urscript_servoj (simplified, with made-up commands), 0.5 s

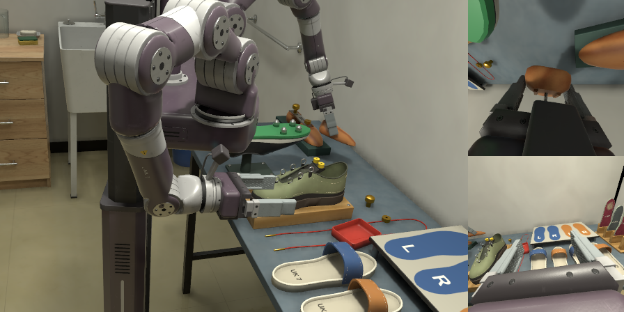R joints 120 56 29 120 -129 -70 157, 172 -322 1080, 97 23 -7, 23 -97 8, 94. L joints 36 41 54 59 -121 -28 -100, 469 382 930, 37 -22 -90, 21 97 -15, 78. Torso joints 866. Base. Camera -2 -1139 1563, 9 89 -44, 99 -5 10
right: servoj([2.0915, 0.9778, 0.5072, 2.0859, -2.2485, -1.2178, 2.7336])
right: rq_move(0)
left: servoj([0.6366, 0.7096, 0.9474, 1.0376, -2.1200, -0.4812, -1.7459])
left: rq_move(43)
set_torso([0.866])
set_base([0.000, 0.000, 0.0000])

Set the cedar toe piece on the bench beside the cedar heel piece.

left: servoj([0.7889, 0.4658, 0.9958, 1.3643, -1.9927, -0.1570, -1.4220])
left: rq_move(70)
